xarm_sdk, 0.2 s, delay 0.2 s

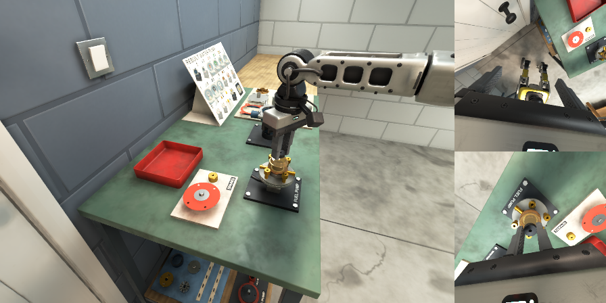R 462 -349 138, 0 0 -100, -16 99 0, 25. L 380 136 457, 0 0 -100, 0 -100 0, 110. Base. Head -25 36. Camera 119 -37 460, 73 -34 -59, -42 -91 0
right.set_servo_cartesian([461.9, -348.5, 137.8, 179.8, 0.0, -170.6])
right.set_gripper_position(193)
left.set_servo_cartesian([380.4, 135.6, 457.3, 180.0, -0.1, 0.0])
left.set_gripper_position(850)
base.move(0.0, 0.0, 0.0)
head.move(-25.0, 36.0)

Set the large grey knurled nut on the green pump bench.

right.set_servo_cartesian([461.9, -348.5, 137.8, 179.8, 0.0, -164.1])
right.set_gripper_position(160)
left.set_servo_cartesian([380.3, 135.7, 457.4, 180.0, -0.1, 0.0])
base.move(-0.1, 0.0, 0.0)
